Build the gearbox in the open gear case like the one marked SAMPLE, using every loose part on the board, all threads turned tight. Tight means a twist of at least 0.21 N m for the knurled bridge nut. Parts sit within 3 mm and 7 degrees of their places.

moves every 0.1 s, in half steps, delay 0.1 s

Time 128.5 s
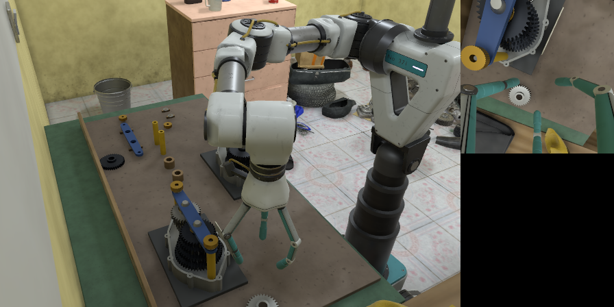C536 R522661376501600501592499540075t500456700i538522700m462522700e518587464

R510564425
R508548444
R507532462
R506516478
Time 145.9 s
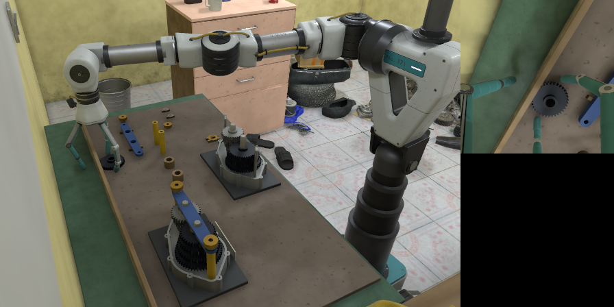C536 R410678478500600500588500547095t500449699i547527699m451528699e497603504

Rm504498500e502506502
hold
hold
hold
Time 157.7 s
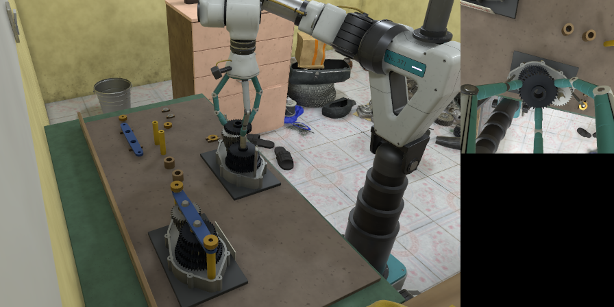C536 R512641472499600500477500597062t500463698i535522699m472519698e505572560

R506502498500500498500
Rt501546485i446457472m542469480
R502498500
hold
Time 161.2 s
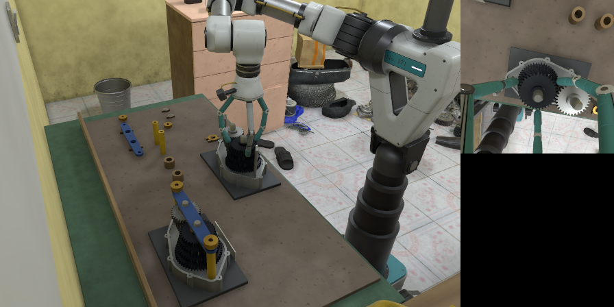C536 R514655472500600500483500599082t500452699i542524699m461523699e503576560

R504496500i499499500
R504482500i498499500
R502466500
R502444498
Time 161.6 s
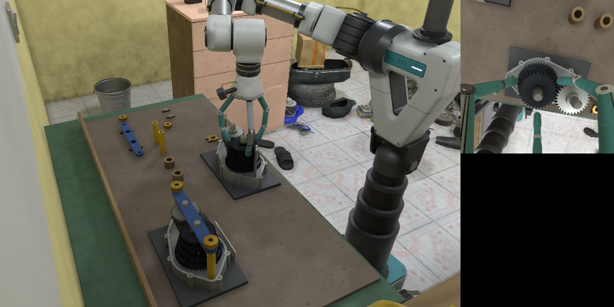C536 R514653472500600500483500599082t500453699i541524699m459524700e504575560

R504432498
R504436498
R504452500
R502470500
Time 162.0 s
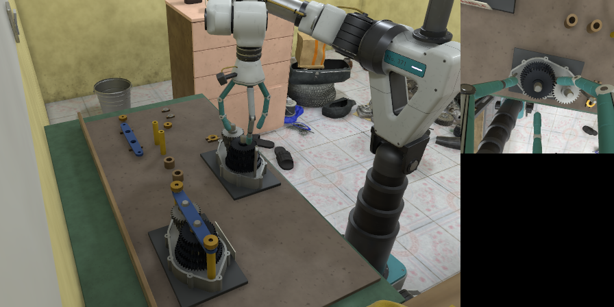C536 R514643472500600499483501599082t500453699i541524699m459524700e505572560

hold
hold
hold
hold
R481498507500506500500t500506500i495497500m505497500
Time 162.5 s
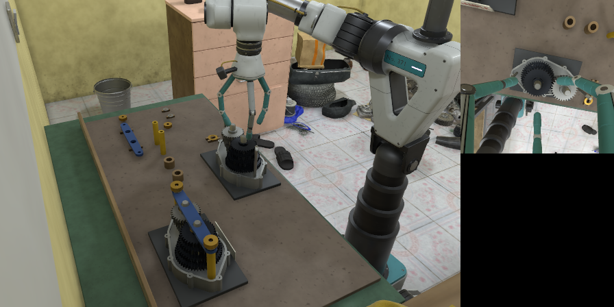C536 R514641472500600500483500599082t500453699i541524699m459524700e505571560

R457496517500514500500t500511500i490494500m510494500
R423496530500528500500t500512500i490494500m510494500e513514539
R403496539500538500500t500512500i490494500m511494500e515514541
R392500544500546500500t500512500i490494500m511494500e515516541
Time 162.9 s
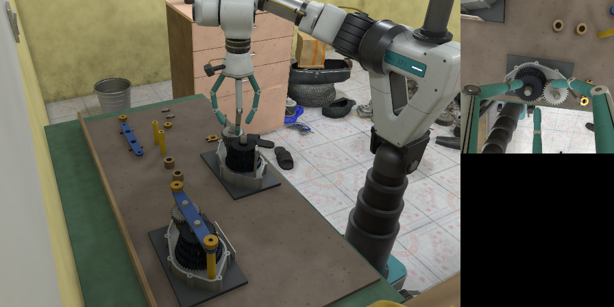C536 R503641476500600500496500600056t500466700i530517699m470518700e506573565

R390504544500548502500t500512500i490494500m511493500e511518533
R394516542500548502500t500505500i491495500m505497499e508522527
R399524538500548502500t500505500i496498500m505497500e505520518
R403530539502548502500t500501500i499500500m502499500
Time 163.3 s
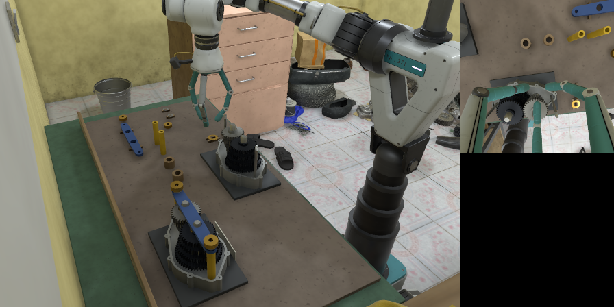C536 R485643483501600499524501597033t500477700i519511699m480512699e508576569

R401532538502550502500t500511497i489494496m514492496
R399534540500550502500t500501500i499499500m501499500
R397536540500548502500t500509498i490494497m511494497
R401538540500544502500t500496501i505503502m494503502
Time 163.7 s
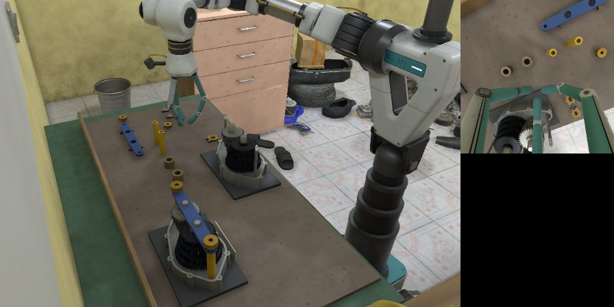C536 R467649490500600499551500586019t500483698i514508698m487508698e507579570

R411534535502536502500t500496501
R432530527502526502500m493504502
R455522517500516502500t500498501i502501501
R477512508500508502500
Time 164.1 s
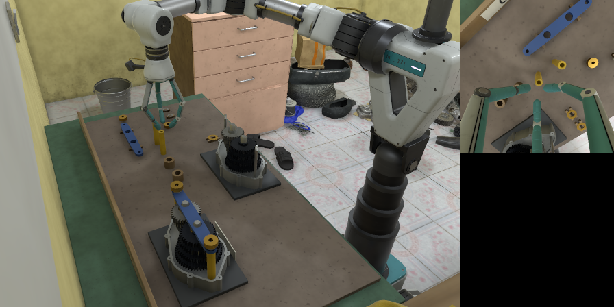C536 R454655495500600500565500576028t500479699i518510699m483510699e506581568

hold
hold
R504498498
hold
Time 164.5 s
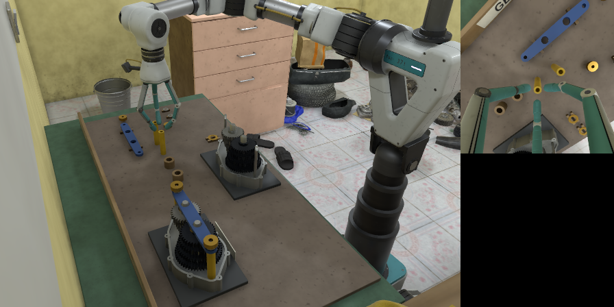C536 R452656495500600500566500575028t500479700i518510699m483510699e506582568

hold
R504510500
R504524500e500502500
R504536500e498510500
R504536500e498510500
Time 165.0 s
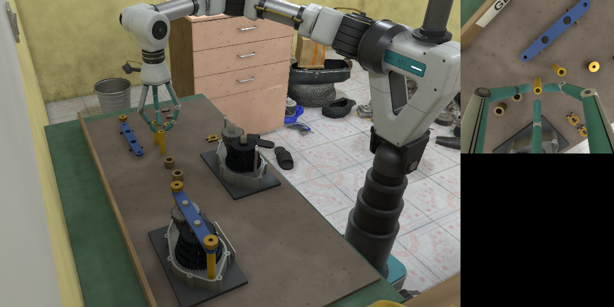C536 R452659496500600500566500575028t500479700i518510699m483510699e506582568

R504530498
R504522500
hold
hold
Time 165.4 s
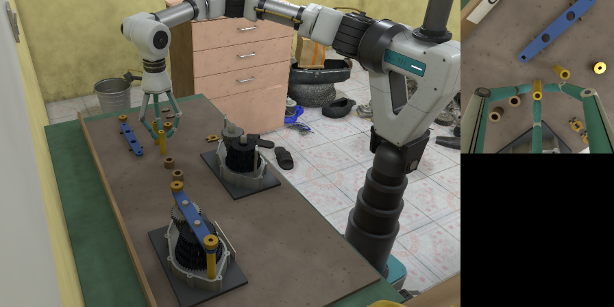C536 R452664496500600500566500575028t500479700i518510699m483510699e505583568

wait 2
Rt500503500i498499500m502499500
R502498498t500506500i496498500m504498500
Ri496497500m504498500
Rt500505500i496497500m504498500
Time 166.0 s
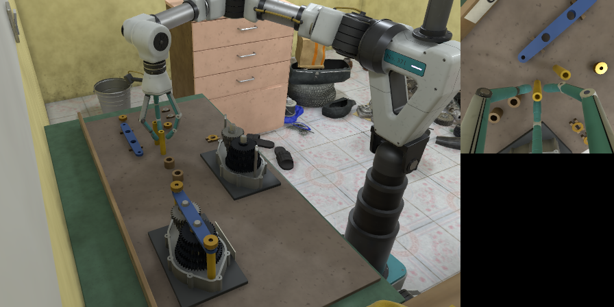C536 R452665496500600500566500575021t500484700i515509699m485508699e505584568

Rt500501500i499499500m501499500
Rt500506498i494497498m506496498
R504494500t500509497i489494496m511494496
R504484498m511494496
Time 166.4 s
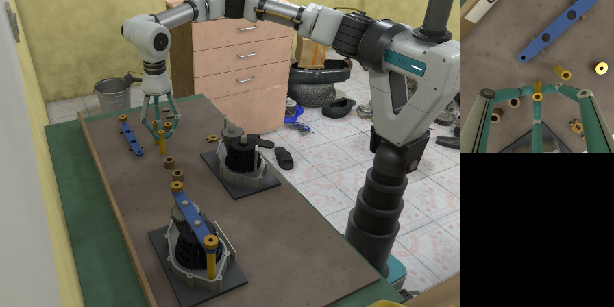C536 R452665496500600500566500575013t500488699i512507699m488507699e505584568

R508468497500502500500
R525452488500506500500
R546440475500514500500
R573436460500524500500
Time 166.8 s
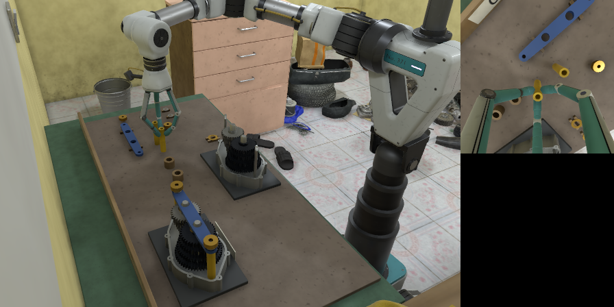C536 R454660495500600500568500574012t500489699i512507699m489507699e506582568

R592436447500532500500
R605438440500540500500
R609438436500544500500e501466486
R611438438500546500500
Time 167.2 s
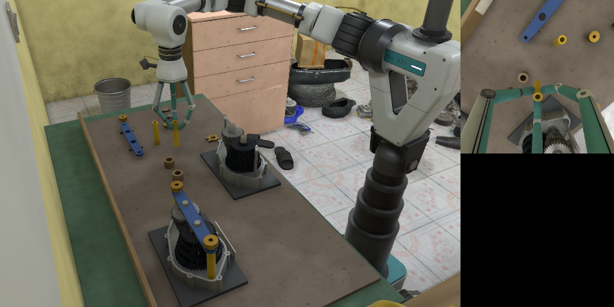C536 R469649486499600500581501559012t500489699i512507699m489507699e506577567

R611440438500548498500
R609440440500548498500
R607442440500548498500
R607440440500548498500e497458458
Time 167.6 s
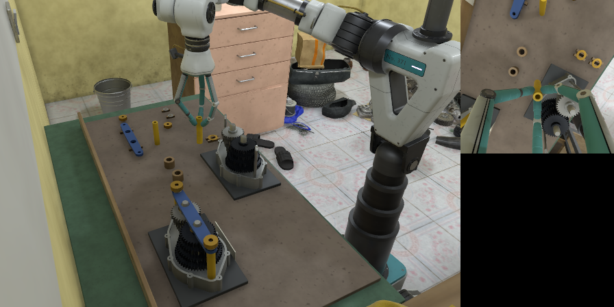C536 R487640476499600500594501535012t500489699i512507699m489507699e506570562

R609440438500548498500e500450454
R611438438500546498500
R609440438500544500500
R601446444500538500500
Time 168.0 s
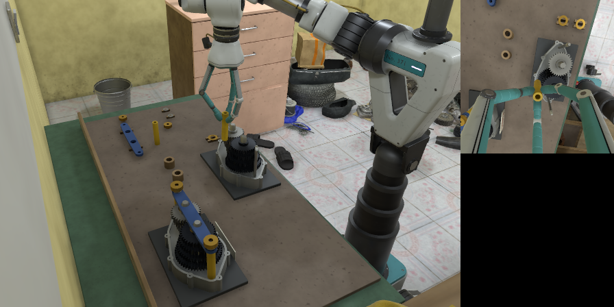C536 R505630466499600500600501508012t500489699i512507699m489507699e506561552

R588452453500532498500
R567464465500522498500
R546474475500514498500
R527484486
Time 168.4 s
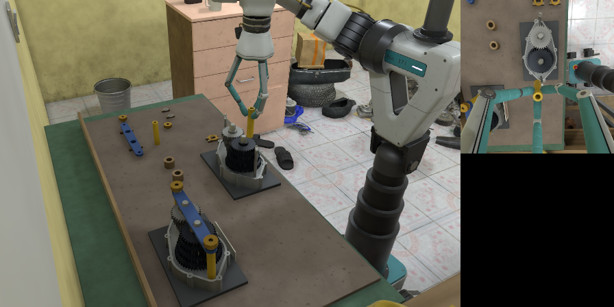C536 R519622458499600501600501491012t500489699i512507699m489507699e507554544

hold
R506496498
hold
hold
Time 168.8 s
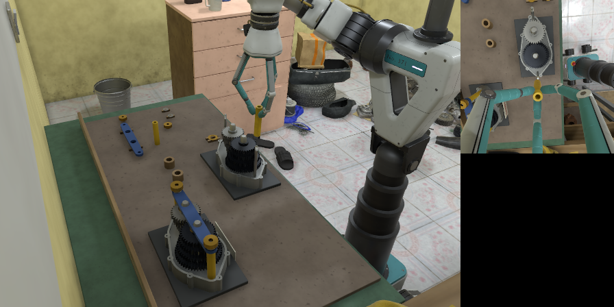C536 R521621457500600501599500489012t500489699i512507699m489507699e507554544

hold
R504516500
R504534502e497510510
R504544504e495516512
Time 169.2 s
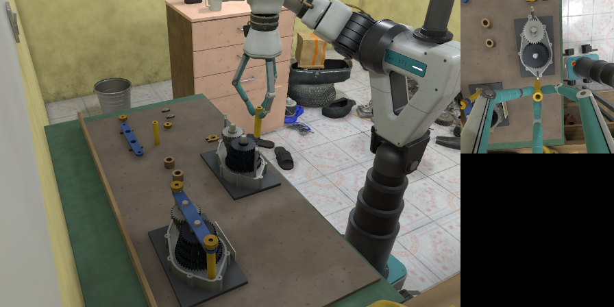C536 R521624457500600501599500489012t500489699i512507699m489507699e506555544

R504540502
R504534500
R502532500
R502544500
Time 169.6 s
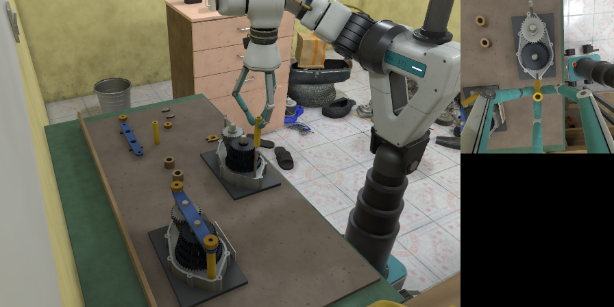C536 R521630457500600501599500489012t500489699i512507699m489507699e506557544

R502558500
R502574500m509493496
R502578498
R502580498
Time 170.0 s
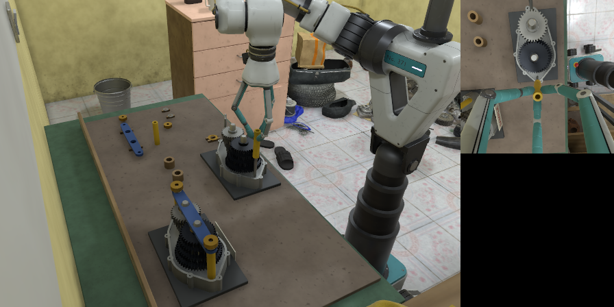C536 R521642457500600501599500489012t500489699i511507699m489506699e503562543

R504576500e488530497
R504560500
R504542500498502502500
R502522500
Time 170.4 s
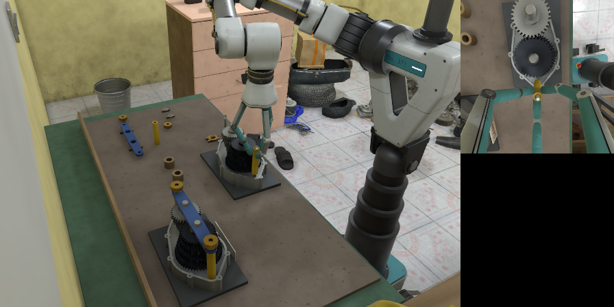C536 R521653458500600501599500489012t500489699i512507699m489506699e502566542

Ri491494497m509495497
R502502498500500500500
hold
hold
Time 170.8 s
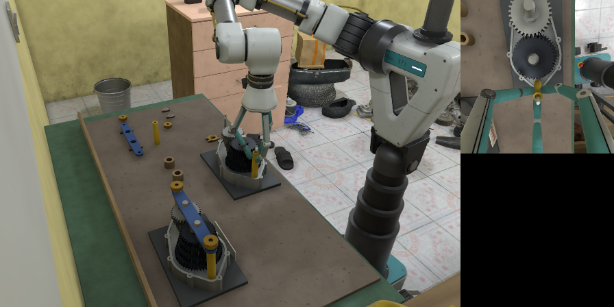C536 R521655457500600500599500488012t500489699i512506699m489506699e501566542

hold
Rt500503499i495497498m504497498
Rt500499500i499500500m500499500
Ri501500500m499500500
Rt500498500i502501500m499501500
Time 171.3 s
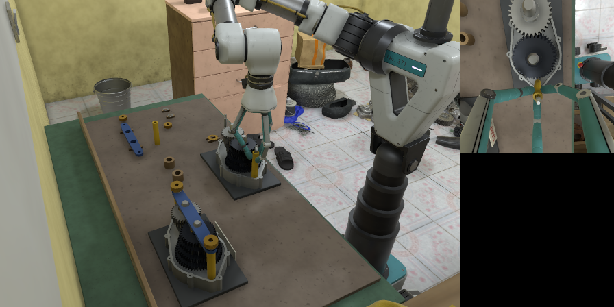C536 R521655457500600500599500488016t500486699i514507699m488507699e501566542

Rt500498500i502501500m498501500
Rt500497500i502501500m498501500
Rt500496500i502501500m497502500
Ri502501500
Rt500498500i501501500m498501500
hold
R504490500
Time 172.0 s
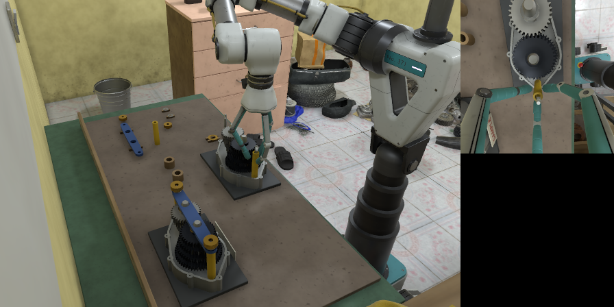C536 R521655457500600500599500488023t500482699i516509699m484509699e501566542

R504476500t500499500
R504456500
R502438498
R502434498
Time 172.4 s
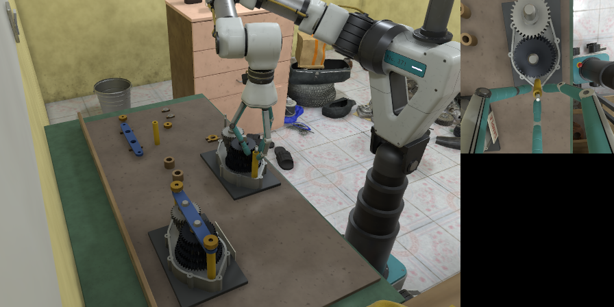C536 R521649457500600500599500488024t500481699i516509699m484509699e502564543

R502446498
R504464498
R504480498
hold
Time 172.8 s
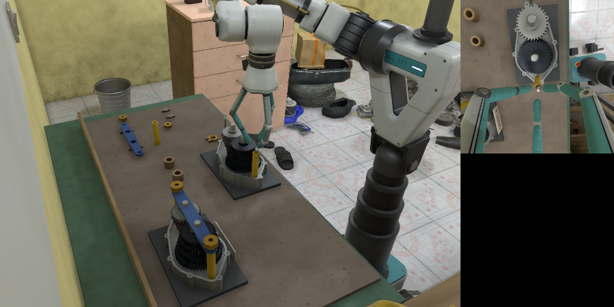C536 R521642457500600500599500488024t500481699i516509699m484509699e503562544

hold
R502498500
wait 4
R502500500
hold
hold
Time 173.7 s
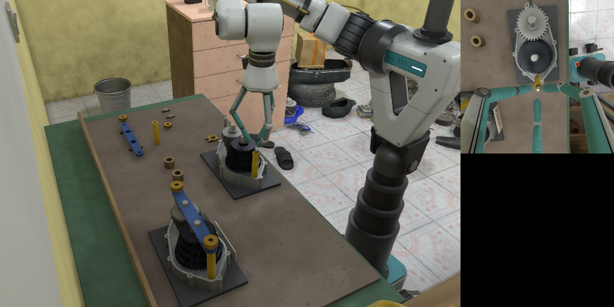C536 R521642458500600500599500488024t500481699i516509699m484509699e503562544

hold
R489490509500504500500t500499500i502501500m498501500
R470484522500510500500e509498535
R443486540500518500500e511508559
R421496556500524500500
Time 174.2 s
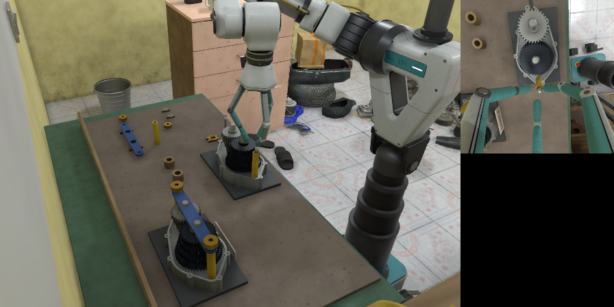C536 R518641460500600500599500485027t500480699i518510699m482510699e504562548

R405506565500532500500
R398516572502536500500
R396520572502540502500
R396522574502542502500
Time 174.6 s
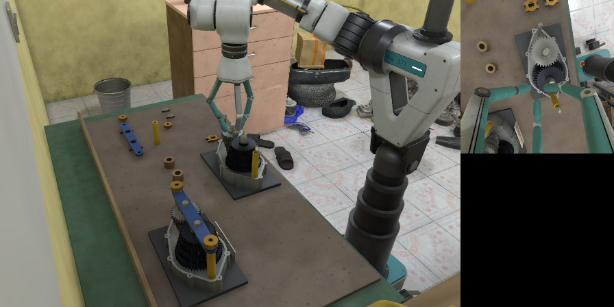C536 R502642471501600500594499467028t500480699i518510699m482510699e506568560

R394522574500544502500e516530555
R394522574500544502500
R394522572500544502500
R396522572502544502500
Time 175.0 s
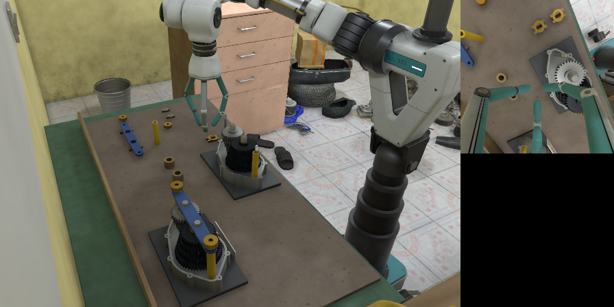C536 R483646483500600500583500444028t500480699i518510699m482510699e508573569

R394522574502544500500
R394522574502544502500
R394522574500542502500e503516512
R398522570500538502500
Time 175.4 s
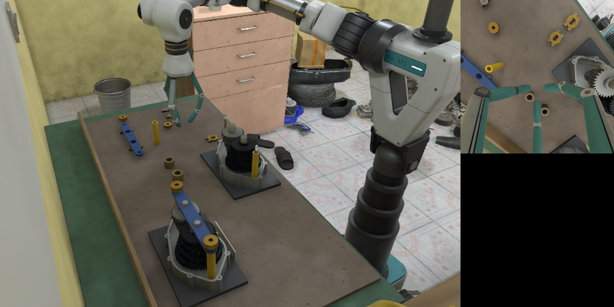C536 R464651496501600500566500425028t500480699i518510699m482510699e509577572

R409522563500532502500
R422520554502526502500
R445518542502518502500
R462512527502512502500
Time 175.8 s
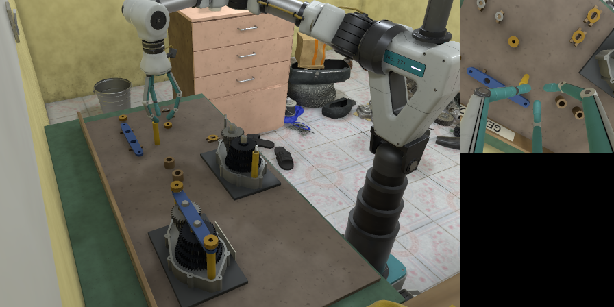C536 R449655506501600500551500414028t500480699i518510699m482510699e509578572

R483506515
R494502506
hold
hold
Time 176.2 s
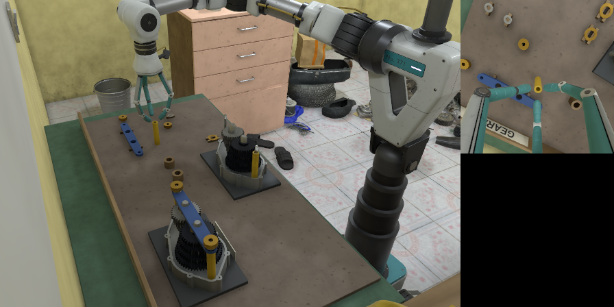C536 R445656509500600501548500412028t500480699i518510699m482510699e508579572

hold
hold
R504496498
R504494496
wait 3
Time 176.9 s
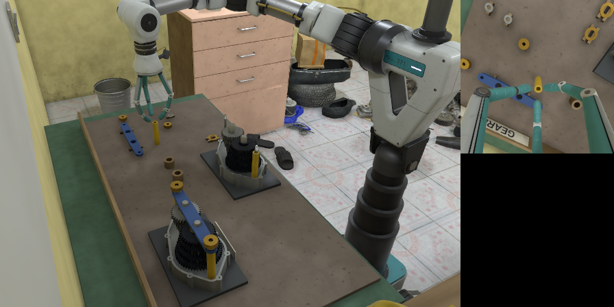C536 R445656509500600501548501412028t500480699i518510699m482510699e508579571

hold
R506510500
R508522503
R508536503
R506538502
